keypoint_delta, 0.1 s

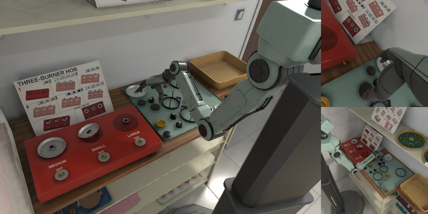R 23 805 1018, 0 100 1, -87 0 49, 115, tips 19 3 149, 30 151 136, 5 144 147, -13 52 67. Base. Camera 909, 6 65 76, 100 -9 0

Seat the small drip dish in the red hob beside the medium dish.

R484493452501499498500502497t500499500i500501500m500500500r500500500
